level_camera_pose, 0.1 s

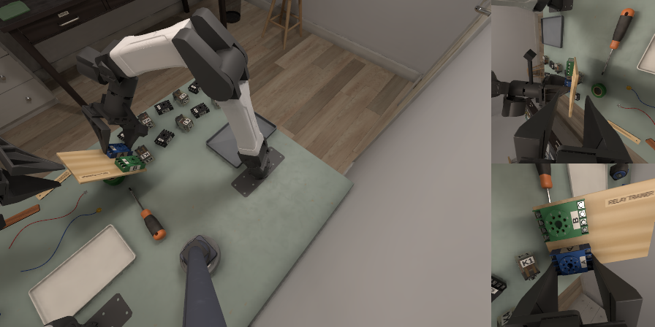R -349 490 305, -47 72 -51, -48 -69 -53, 60. L -386 391 177, 44 70 56, -52 71 -47, 45. Camera 626, 0 88 47, 100 0 0
R413623326453572449452431447060 L404598294544570556448571453045

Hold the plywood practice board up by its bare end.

R413623326453572449452431447049 L404598294544570556447571453045
